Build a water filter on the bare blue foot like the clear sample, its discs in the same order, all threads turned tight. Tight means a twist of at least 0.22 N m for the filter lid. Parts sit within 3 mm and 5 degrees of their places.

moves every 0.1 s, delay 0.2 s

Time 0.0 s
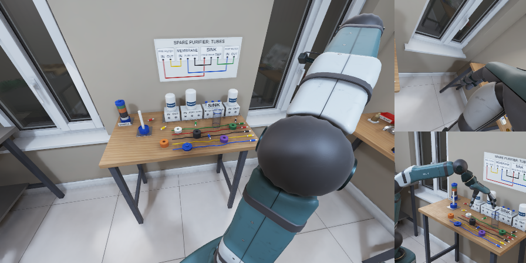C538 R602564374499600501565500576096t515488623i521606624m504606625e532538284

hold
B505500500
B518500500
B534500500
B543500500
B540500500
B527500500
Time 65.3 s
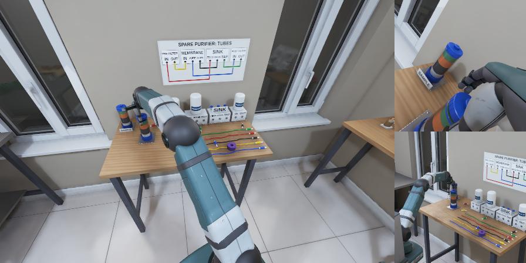C538 R418621431487598512451483586080t515499624i521594626m504595625e490566328

R507501494502499500500
R510500499500501500500
R509500503
R509500505499502500500m500499500
R509500506
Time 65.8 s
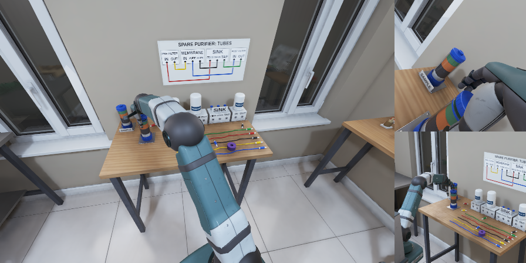C538 R419622429487597521447476581081t515499624i521594626m504596625e492560324

R509500505500502500500m500497500
R509500504m499496500
R507500503m499495501
hold
Ri500497500m500495500
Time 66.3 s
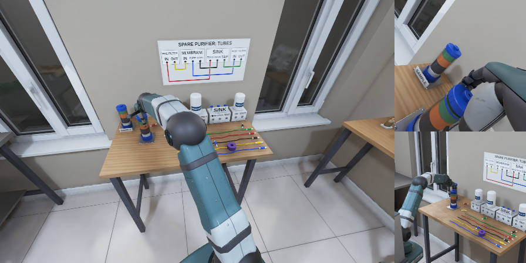C538 R423622431487597521449476582082t515499624i521596625m504597625e493560325

hold
hold
R504500500i500496500m500496500
R506500501500501500500
R508499502i499496501
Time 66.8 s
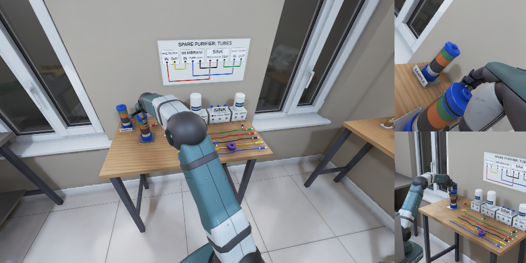C538 R423622431488597521449476582081t515499624i522596625m504595625e493561325

R509499502500502501500i499495501m500496500
R510499502500502501500i499494501
R511500501500502500500i499492501m500499500
R512500499m500502500
R511499497500501500500i499491502m500503500
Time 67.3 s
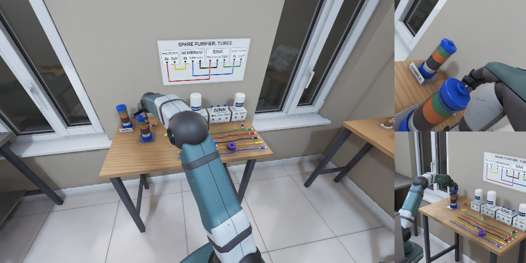C538 R427622433488597521451476584080t515499624i521598625m504591625e495560325

R510499495500501500500i500490502m500503500
R509500494500501500500
R509501492i502491501
R507500491
R505501490
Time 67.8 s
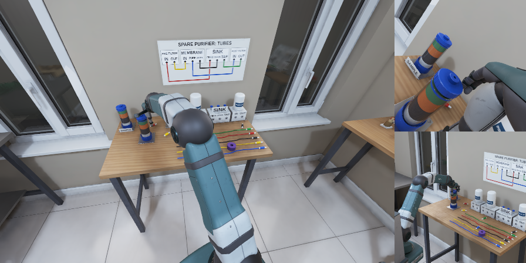C538 R433622432488597521453476585079t515499624i519594626m504594625e498557322

R504501489
R503500488i503498500
R501500487i503500500
R500500487i503502500
R498500487500499500500i502503500
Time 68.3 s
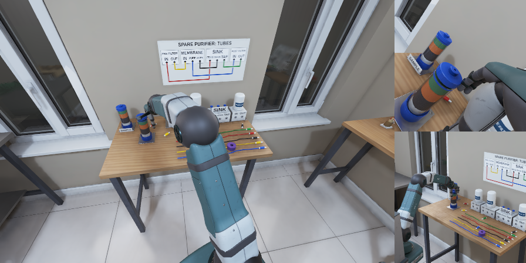C538 R436622428488597521453476585077t515499624i520588626m504594625e500554319

R496500488500498500500i502504500
R494500488i502504500
R492500489500498500500i501505499
R490500490500498500500i501506499
R488499491500497500500i501506499
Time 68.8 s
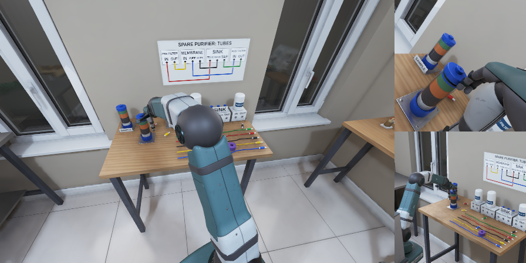C538 R436622421488597521452476584078t515500624i522590626m504594625e501551315

R487499492500497500500i501507499
R487500493500497500500
R487500493i500507499
R486501494500497500500m501504500
R486501496m501506500
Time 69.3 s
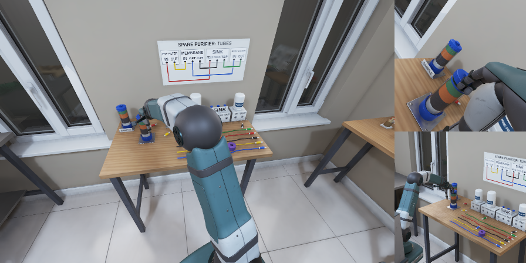C538 R431622418487597521449475582077t515500624i522594625m503590625e500550314

R485502498499498499500i499499500m501508500
R485502501499498499500i499497500m501509500
R485502503500498500500i499496500m501511500
R486502506m500512500
R488502508499499500500m499513500
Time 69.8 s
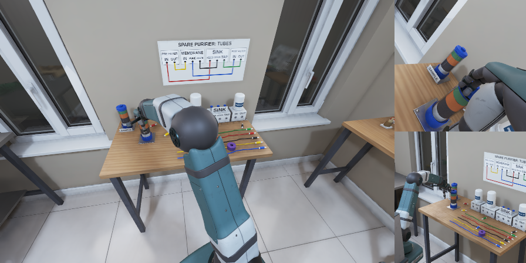C538 R425622416487597520446476580077t515500624i521596625m505588625e497552315

R490502510m498512500
R493501511m498509500
R494500511m497505500
R495499511m497502500
R497500512m496500500
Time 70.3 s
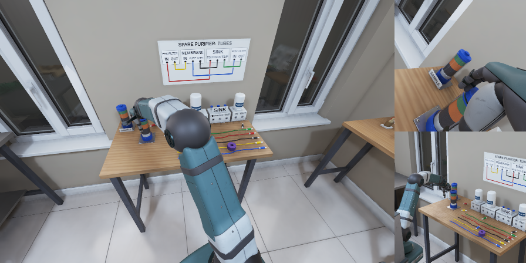C538 R420622419487597520445476580082t515500624i521594625m506600625e495555318

R500500512500501500500m497498500
R501500512m498496499
R503500512500502501500m499495499
R505500511m499495500
R507500510500502500500m499495500
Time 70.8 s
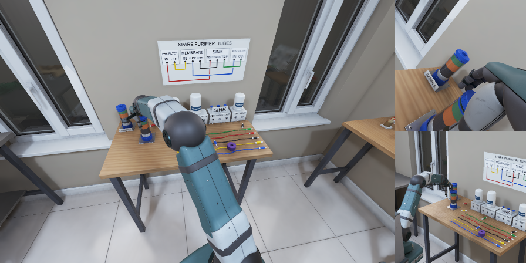C538 R418622425487597520445476580082t515500624i521594625m504599625e492559322

R508500509500502500500m499495500
R509500508m499494500
R510500506500502500500m499494500
R510500505m500493501
R509500505i500500501
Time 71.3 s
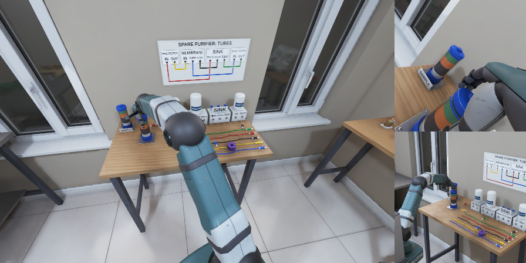C538 R421622430487597520448476582081t515500624i521594625m503598625e493560324

R506500503500501500500m500493501
Ri500498501m500493500
hold
Ri500496500
Rm501494500
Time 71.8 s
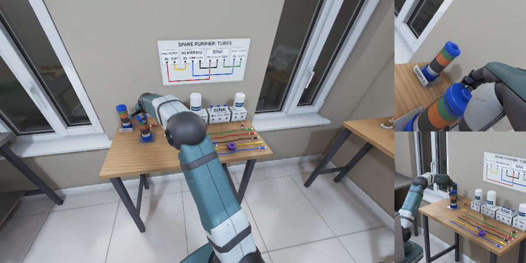C538 R423622431488597521449476583081t515500624i521597625m503595625e493561325

R504501500
R506501500500501500500i499496501
R508501501
R509500502500502500500
R510500502i499493501m500496500
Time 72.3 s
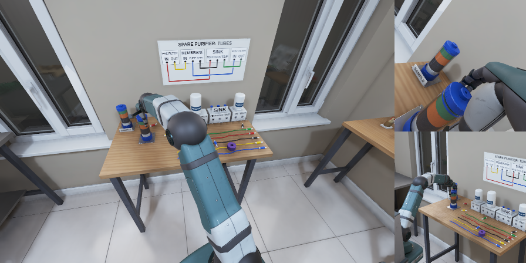C538 R425622432488597521450476583081t515500624i522597625m504593625e494560325

R511501501500502500500i499492501m500498500
R511501499i499491501m500502500
R511500497500501500500i500491501m500504500
R511500495500501500500i501491501m500505500
R510500493500501500500i501491501m500503500
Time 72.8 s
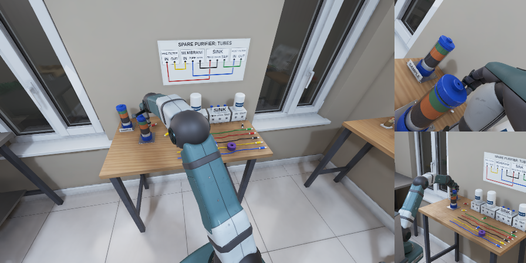C538 R429623433488597521452476584079t515500624i520597625m504590625e496559324

R509500491i502491501
R507500490
R505501489
R504501488
R502501488i503497501
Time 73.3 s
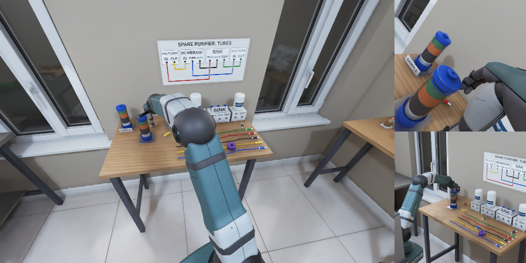C538 R435622430488597522454475585078t515500624i520591625m504594625e499555321

R501501488i503499501
R500501487i502501500
R498501486i502502500
R496500487500498499500i502503500
R494500488500498499500i502504500
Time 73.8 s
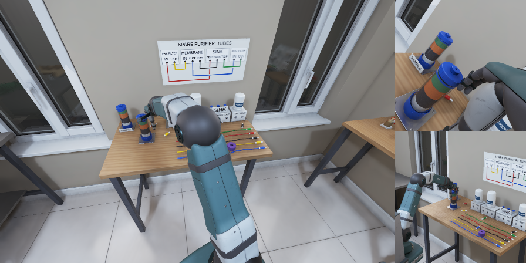C538 R437623426488597522453475585077t515500624i521589626m504594625e500552318

R492500488500498500500i502505499
R490500489500498500500
R488500491500497500500i501506499
R487500492i501507499
R487500492500497500500i500507499
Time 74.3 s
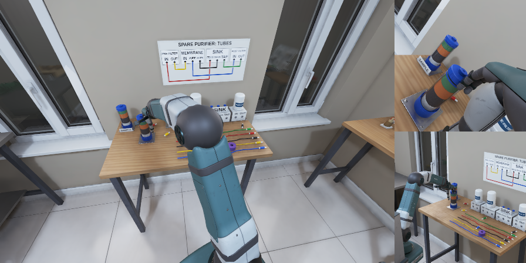C538 R435623420487597521451475584077t515500624i522590626m504594625e501551315

R486500492i500507499m501502500
R486501494500497499500i500506499
R486501496i499504499m502506500
R485502498499498500500i499499500m502509500
R484502500499498500500i499497500m501511500
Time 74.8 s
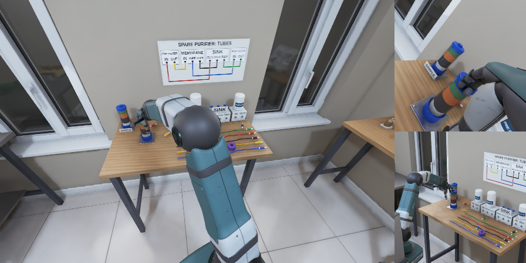C538 R429622417487597521448475581078t515500624i522597625m503588625e499551314

R485502503i499497501m501513500
R487502505m500514500
R489502507500499500500m499514500
R490501509i500499500m498512499
R493500511
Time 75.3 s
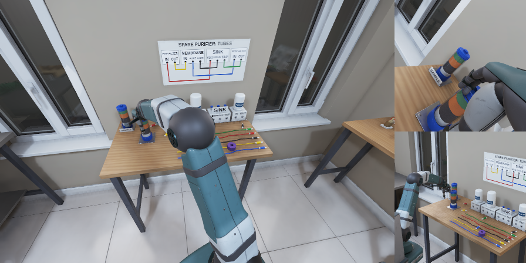C538 R423623417486597520445476580080t515500624i521595625m507593625e496553316

R494499511m497505499
R496499511m497502500
R497499511m496499500
R499500512500501500500m497498501
R501500512m497496500
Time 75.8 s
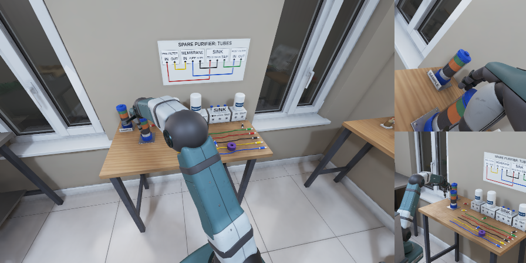C538 R419623422486597520445476580083t515500624i521594625m505602625e493557320

R503501511500502500500m498496500
R505501511m498495500
R507500510500502500500m499495500
R508500509500502500500m499495501
R509500507500502500500m500494501
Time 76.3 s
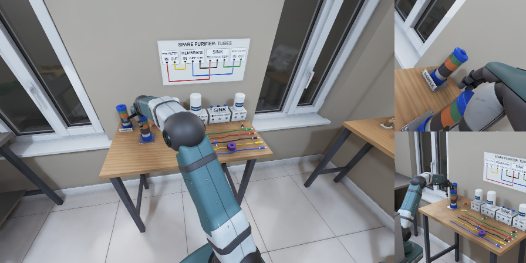C538 R419623427487597520446476581082t515500624i521594625m503598625e492560324

R509500506500502500500m500493501
R509501506m500493500
R508501505500502500500m500492500
R506501503
Rm501493500
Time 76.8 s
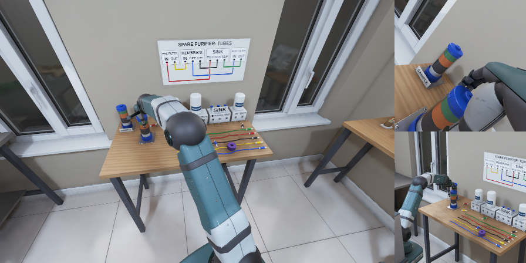C538 R423623431488597521448476582081t515500624i521595625m503596625e493561325

Ri500497500
R502500499
hold
R504500500i499497501
R506500502500501500500i499496501
R509500503500502500500
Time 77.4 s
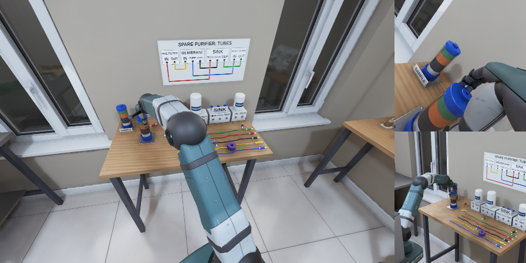C538 R423623431487597521449476583081t515500624i522596625m504594625e493561325

R510501503i499495501
R512500502500502500500i499494501m501498500
R513500500500502500500i499493501m500502500
R512500498i499492501m500504500
R511500497500501500500m500504500
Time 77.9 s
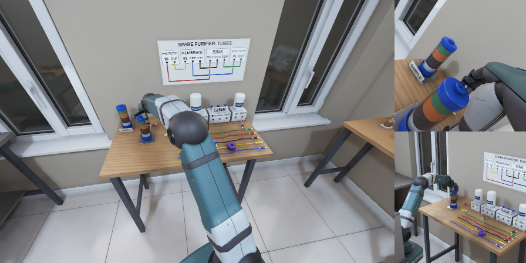C538 R428623433488597521451476584079t515500624i521597625m504589625e495560325

R510500496500501500500i500492501m500503500
R509500497500501500500i501492501
R508500502500501500500
R507501507500501500500
R498501511i501501500
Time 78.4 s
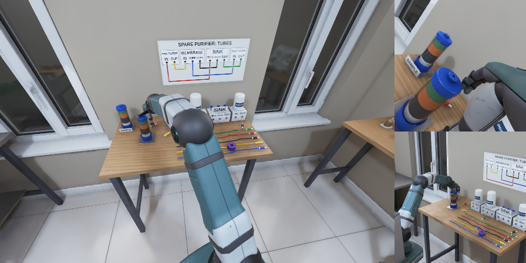C538 R433623433488597521453475585078t515500624i520592626m504594625e497558324

R489500512500499499500i500505500
R484499508500495496500i500506499
R486498504501493493500
R489498500501491492500
R491498498502491491500
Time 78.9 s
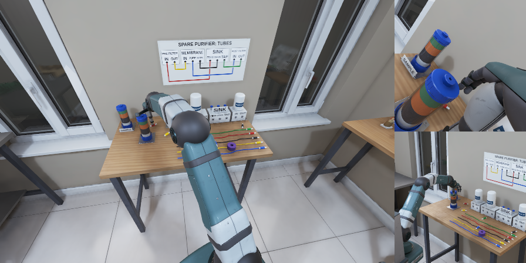C538 R431623437490597521451477584079t515500624i521592626m504594625e495562328

R492498497502490491500
R493498497501491491500
R493498497501491491500
R492498497501490491500
R492497496501490491500
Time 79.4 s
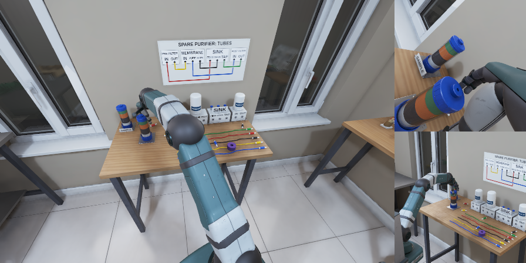C538 R426622437504597523434485573080t515500624i521594625m504594625e491567330

R492498496501490491500
R493499497501490491500
R493499497502490492500
R494499497501492493500
R495499498501494495500
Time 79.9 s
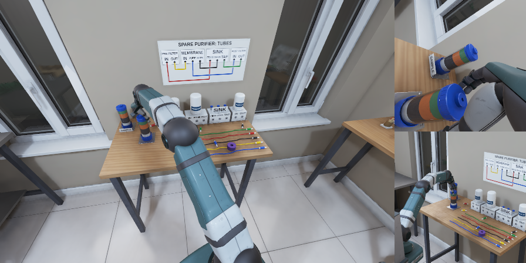C538 R423621435515595527420496559080t515500624i521594625m504594625e488571332

hold
R499500500500499499500
hold
R500500500
Rt500506500i500493500m500494500
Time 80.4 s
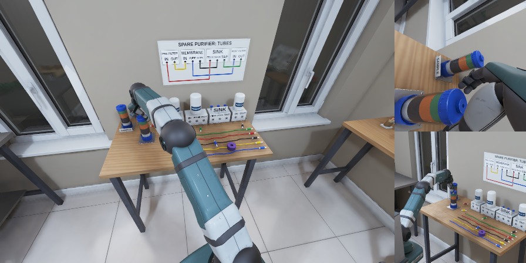C538 R421621435519594529415500553080t515500624i521594625m504594625e486573333

Rt500512500i500487500m500488500
Rt500512500i500487500m500488500
Rt500511500i500487500m500488500
Rt500510500i500495500m500493500
Rt500503500i500501500m500495500
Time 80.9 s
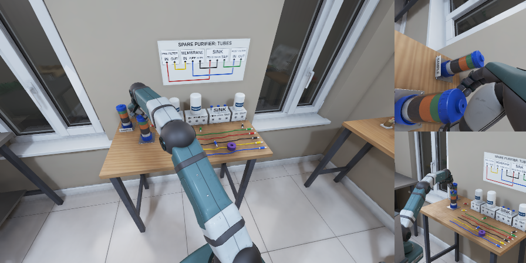C538 R421621435519594529415500553060t515509624i521583625m504584625e486572333

Rt500505500i500496500m500498500
Rt501519497i500486498m500494498
Rt502532493i500476496m500489497
Rt503535491i499476495m500488497
R500500500500501501500t503537490i499474494m500486497
R501500500496505503500i499474494
R501499501492510505500
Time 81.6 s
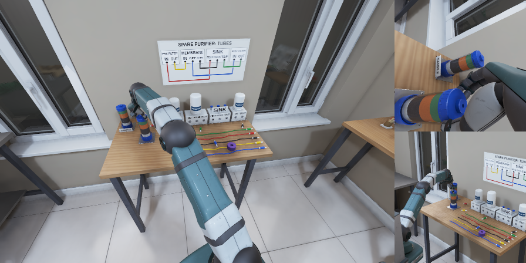C538 R421621435519594529415500553050t515514624i521579625m504579625e486573333

R501499502491513507500t504534491i499475495
R501499502491514507500t504531492i499477495m501488497
R502499502492515508500t503528493i499479496m501489497
R502500502493515508500t503526495i499481497m501490498
R502500501493514508500t503525495m500491499
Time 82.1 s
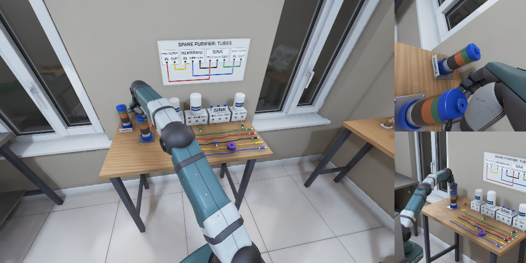C538 R421621435513598513428500569049t514514624i521579625m504578625e485578336

R502500501493514508500i499482497
R502500501494515509500t503524496
R502500501494515509500
R502500501495514509500
R502500500495514509500t503525495i499481496m501491498
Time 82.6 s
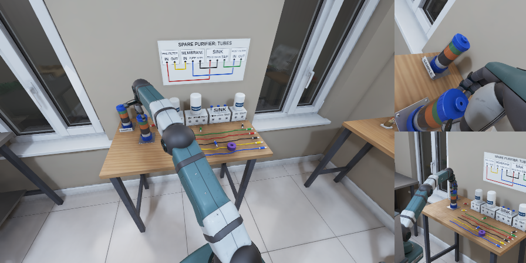C538 R422621435500600500448500586050t514514624i521579626m503578625e486578337

R502500500496515510500t503527494i499481496
R502500500496515511500
R502500499497514511500t504529494i499480496m501491499
R502500500497514511500i499479496
R503500500498514511500t507529494
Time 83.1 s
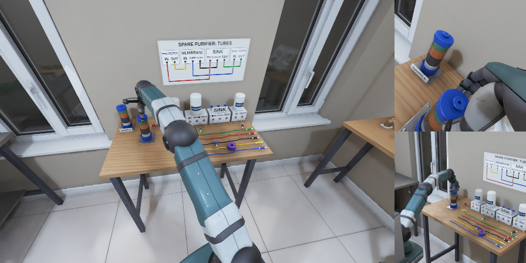C538 R422621435482598495472500596049t513514624i521579626m504578625e489573335

R503500500498514512500t509528494m500489498
R504501499499514513500
R504501500499513513500t514526496i497481496
R504501500500509509500t516525496m499489498
Rt518524496i497481496
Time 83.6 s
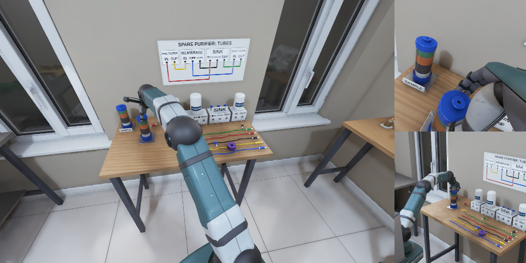C538 R421621435461592498495500600049t507516623i523579626m505580625e492567330

Rt519523496
hold
R503501501500502502500t520524496
R504501501500506505500
R505501501500509510500t520525495
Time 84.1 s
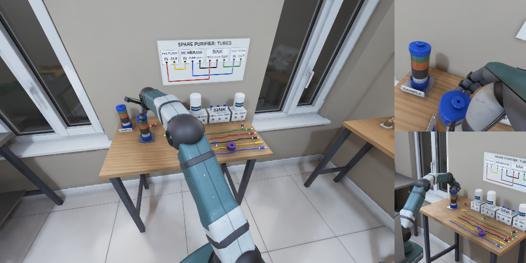C538 R421621434457590500499500600049t507515623i522579626m504580625e492565330

R505502500501511513500
R506502500501511514500
R506502500501511514500t521526495i497478495m499487498
R506502501502510514500t522528494i497476494m499485497
R506502501501507510500t518529493i497475494m500484497
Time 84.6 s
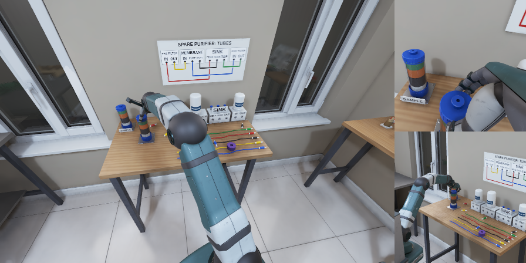C538 R421621434442581508513500599050t508516623i522580626m504582625e494561326

Rt510527493
Rt509526493i498477494
hold
Rt506519496i498483496m500488498
Rt502506499i499494499m500496499
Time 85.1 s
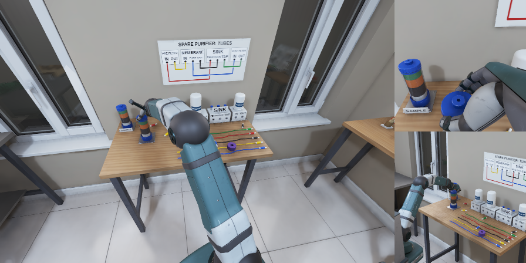C538 R421621434435575514519499598049t519517624i521580626m503582625e495560325

Rt500499500i500501500m500501500
Rt500497500i500503500m500503500
Rt501495500i500504500m500504500
Rt499481500i499515499m500516500
Rt497478500i499521498m500518500
R501500501500500500500t497484500i500515499m501511500
Ri500505500
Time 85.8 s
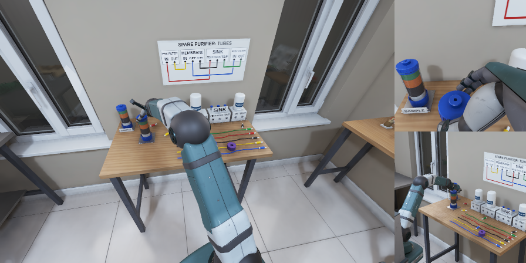C538 R422621435435574514521500598072t519505625i521591626m503593626e495560325

Rt499500500i500498501
R502498500
R507492499500501500500
R513485496t499500500
R520475489500501498500
R525469482499500496500
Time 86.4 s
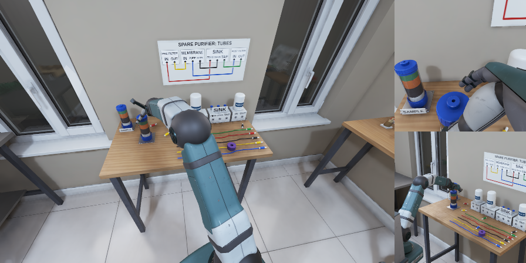C538 R424620435435574514521500598091t516494624i521599626m504600625e496559324

R525468474499498495500
R522472470499497494500
R516479474498497494500
R511485482498497495500
R505493491
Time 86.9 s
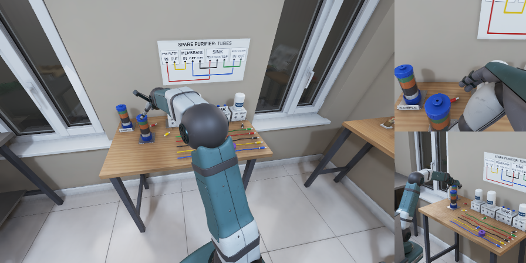C538 R435606424439578513520499598091t515494624i521599626m504600625e504548312

hold
hold
hold
hold
hold
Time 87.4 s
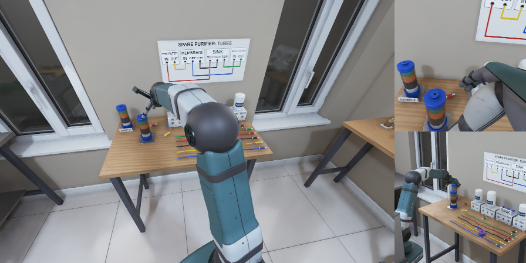C538 R438602419443581510517500598091t515494624i521599626m504600625e507546308

hold
hold
hold
hold
hold
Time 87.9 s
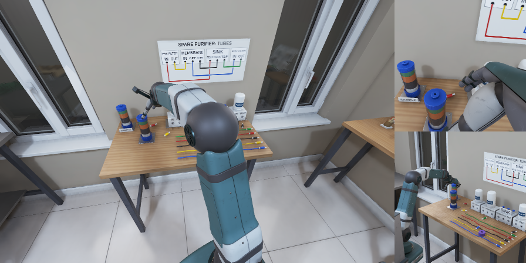C538 R438602419443581510517500598091t515494624i521599626m504600625e507546308

done
